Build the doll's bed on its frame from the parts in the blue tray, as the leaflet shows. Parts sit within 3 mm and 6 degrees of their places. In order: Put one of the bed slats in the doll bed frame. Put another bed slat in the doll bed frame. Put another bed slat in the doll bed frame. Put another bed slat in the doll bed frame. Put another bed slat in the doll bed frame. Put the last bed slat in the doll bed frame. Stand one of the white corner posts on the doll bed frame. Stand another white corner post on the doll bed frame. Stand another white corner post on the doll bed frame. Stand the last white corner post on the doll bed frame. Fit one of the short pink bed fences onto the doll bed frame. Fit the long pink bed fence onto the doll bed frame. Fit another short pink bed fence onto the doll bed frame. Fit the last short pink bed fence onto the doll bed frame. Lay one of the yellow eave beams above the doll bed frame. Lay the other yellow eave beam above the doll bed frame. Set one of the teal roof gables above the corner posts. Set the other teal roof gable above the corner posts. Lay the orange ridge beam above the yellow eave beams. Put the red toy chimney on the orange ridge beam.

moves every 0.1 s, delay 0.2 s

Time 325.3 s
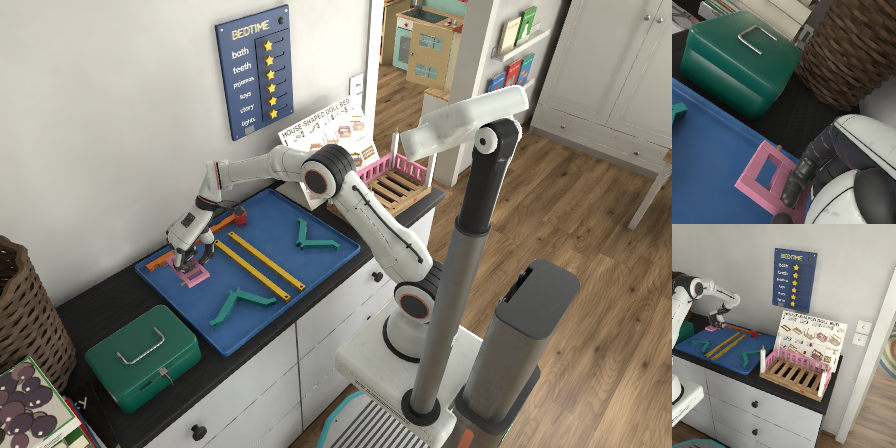C541 R402751492501600496428498431000t525552654i526581656m509564588r486560580l469559572e500646469

R545482526480522497500
R547482527480523497500
R550481528481523497500
R553480528481523496500
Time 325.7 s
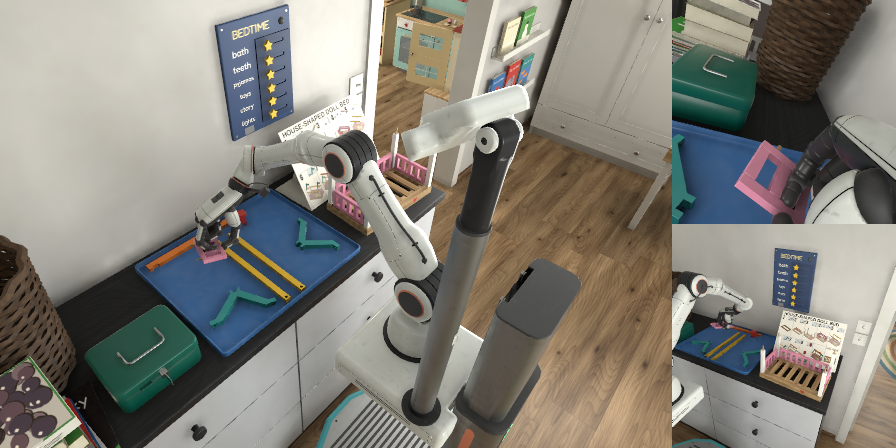C541 R420743501500595470410486458000t525552654i526581656m509564588r486560580l469559572e512640474

R553480526481523496500
R555480526481523497500
R557479526481523497500
R556479526481522497500
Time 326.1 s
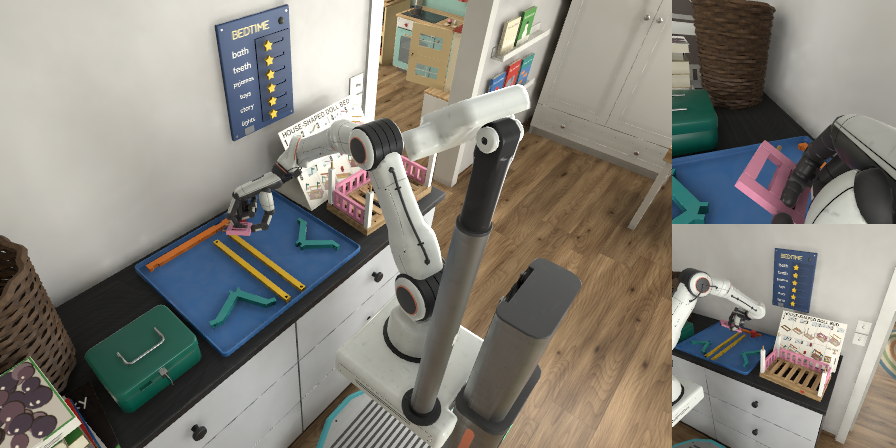C541 R441734512488583446401483497000t525552654i526581656m509564588r486560580l469559572e527634478

R556479525481522497500
R555480525481522498500
R553481526481522499500
R552482528480522500500
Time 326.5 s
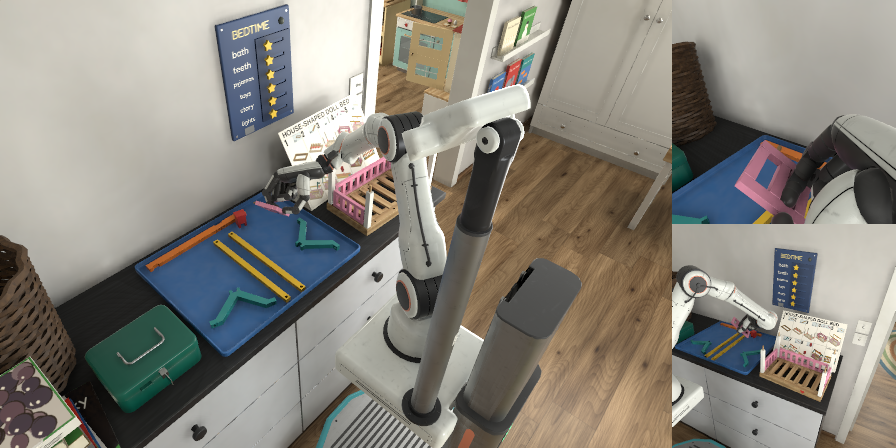C541 R464724523468566433407491536000t525552654i526581656m509564588r486560580l469559572e542629477

R549484528480522501500
R547486530481522501500
R544489530482521502500
R543492532481522502500
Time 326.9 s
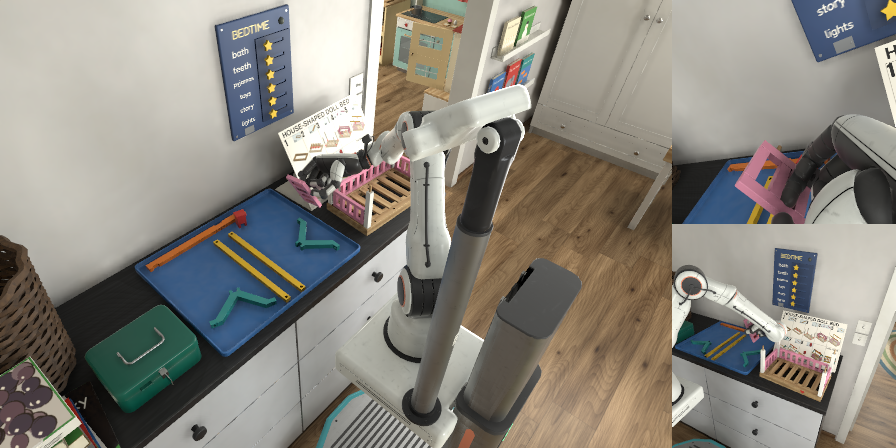C541 R485715536443545432425506566000t525552654i526581656m509564588r486560580l469559572e553627476

R543495533481522503500
R541498531481522503500
R540502529481522503500
R539504527480522503500
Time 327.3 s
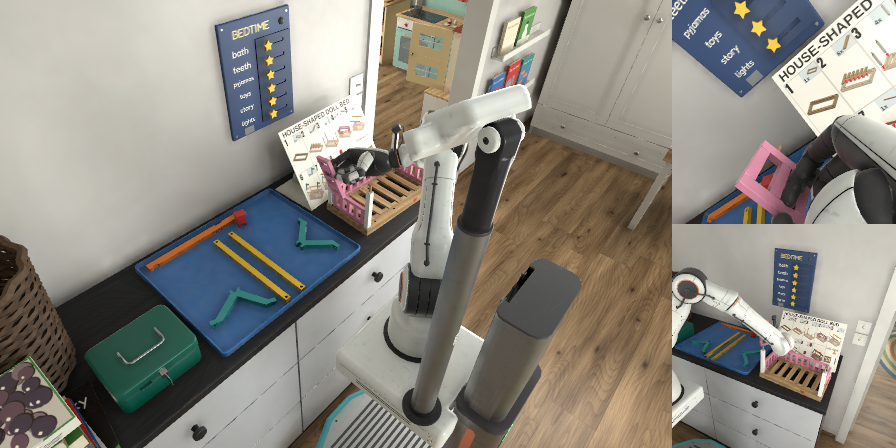C541 R503710551420524445450525583000t525552654i526581656m509564588r486560580l469559572e562628477

R538507524480522503500
R537509520480522503500
R535510515480522503500
R533511510480522503500
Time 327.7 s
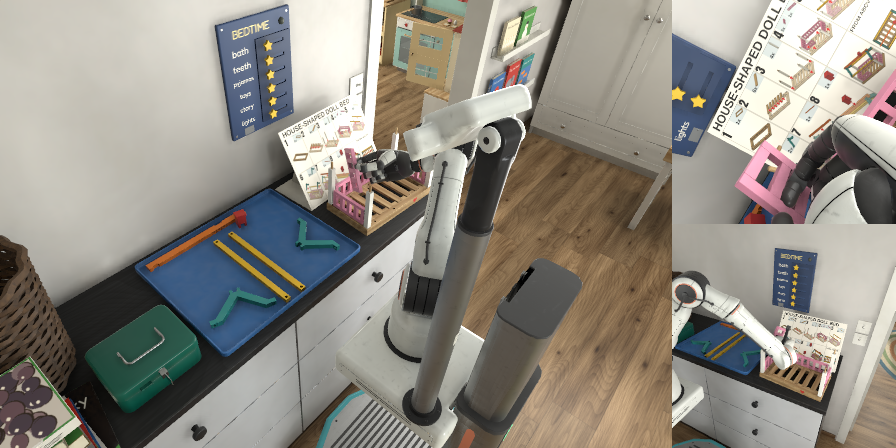C541 R519711564405507469476549584000t525552654i526581656m509564588r486560580l469559572e569629477

R531512505479522503500
R529512500479521503500
R526512496479520504500
R524513492479521504500
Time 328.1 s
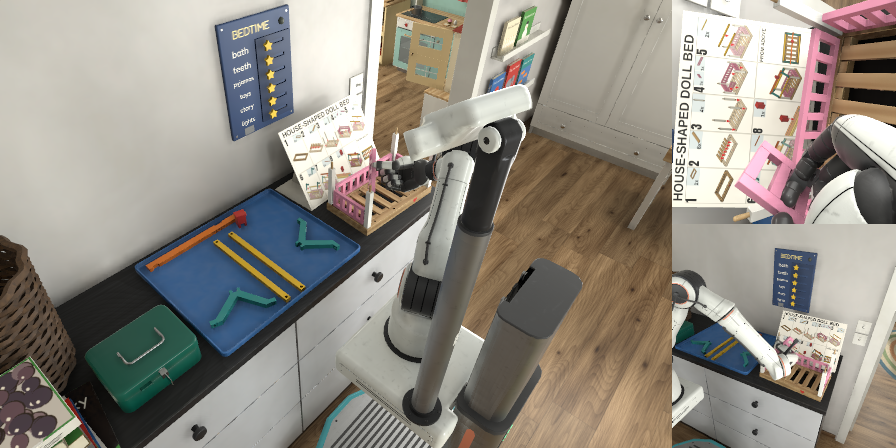C541 R534715571400496501498573568000t524552654i526581656m509564588r486560580l469559572e572627473

R521512489479521504500
R518512484479521505500
R514511482480521506500
R510511481480521506500
